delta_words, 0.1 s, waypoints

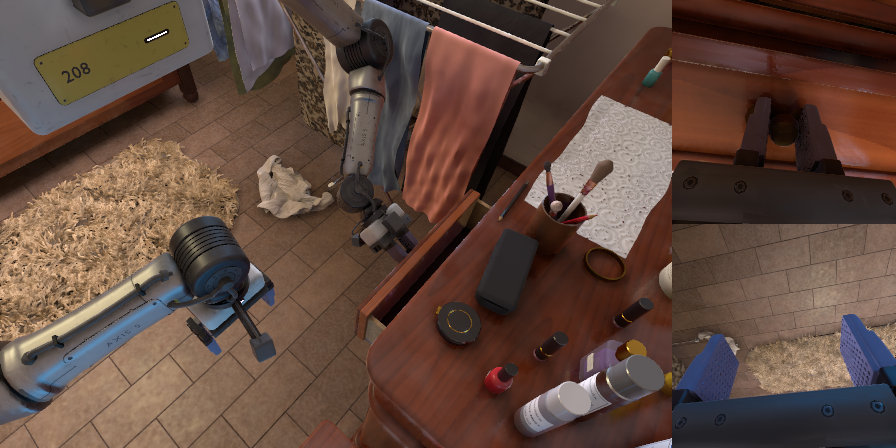R -145 583 251, 0 100 0, -68 0 -74, 94. L 161 737 458, 68 40 -62, 67 0 74, 26. Base. Camera 782, 0 81 59, 100 -1 0

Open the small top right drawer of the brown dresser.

R left 2 down 1 away 3 tipaway 0 L left 70 away 60 tipaway 0 close 26 B500500500
